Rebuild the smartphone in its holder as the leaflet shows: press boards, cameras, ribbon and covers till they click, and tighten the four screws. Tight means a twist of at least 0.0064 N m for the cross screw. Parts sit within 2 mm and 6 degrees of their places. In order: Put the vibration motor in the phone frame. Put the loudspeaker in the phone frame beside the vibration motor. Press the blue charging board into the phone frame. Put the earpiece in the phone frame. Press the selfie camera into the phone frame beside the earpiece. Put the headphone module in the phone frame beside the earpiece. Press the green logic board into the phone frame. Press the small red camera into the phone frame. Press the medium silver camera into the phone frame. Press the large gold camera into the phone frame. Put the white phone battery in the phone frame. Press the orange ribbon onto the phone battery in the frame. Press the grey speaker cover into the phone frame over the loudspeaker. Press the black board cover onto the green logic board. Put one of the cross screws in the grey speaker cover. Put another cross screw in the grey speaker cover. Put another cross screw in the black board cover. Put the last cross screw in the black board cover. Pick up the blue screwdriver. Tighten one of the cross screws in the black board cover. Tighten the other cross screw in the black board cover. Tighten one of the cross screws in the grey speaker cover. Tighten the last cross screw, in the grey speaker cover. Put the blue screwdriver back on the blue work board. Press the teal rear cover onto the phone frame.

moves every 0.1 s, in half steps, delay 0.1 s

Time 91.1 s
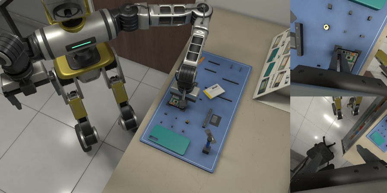C556 R413668365500600500592500540110e348631390 L531756411500600501410500544009e550689480

hold
hold
L500500500500500500505
hold
hold
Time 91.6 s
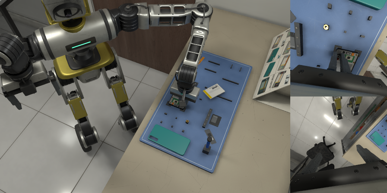C556 R413668365500600500592500540110e348631390 L531756411500600500410500544014e550689480

hold
L500496500
L500490500
L500490502
L501494504
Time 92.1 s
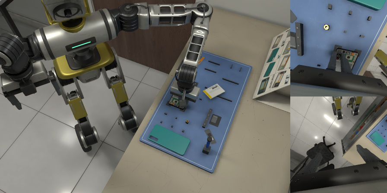C556 R413668365500600500592500540110e348631390 L531755411500600500410500544014e550689480

L503498505
hold
hold
L500500500500500500486
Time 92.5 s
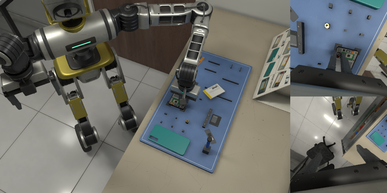C556 R413668365500600500592500540110e348631390 L532754412500600500410500544014e550689481

hold
hold
hold
hold
L500504500
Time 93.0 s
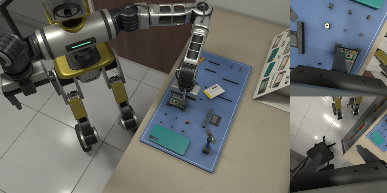C556 R413668365500600500592500540110e348631390 L532754412500600500410500544000e550689481

L500506500
L500508500
L500508500
hold
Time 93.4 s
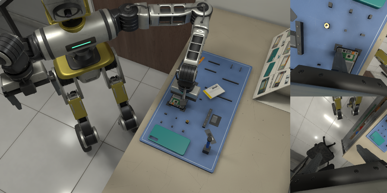C556 R413668365500600500592500540110e348631390 L532755412500600500410500544000e550689481

L500506500
Le500496498
hold
hold
hold
